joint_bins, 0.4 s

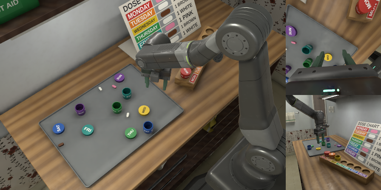R joints -13 34 90 0 56 -112, 532 39 949, 0 0 -100, -82 -57 0, 60. Torso joints 451. Base. Camera 45 540 1856, 44 -39 -81, -68 -74 -2

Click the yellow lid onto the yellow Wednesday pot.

100 136 130 128 116 142 138 128 128 128 128
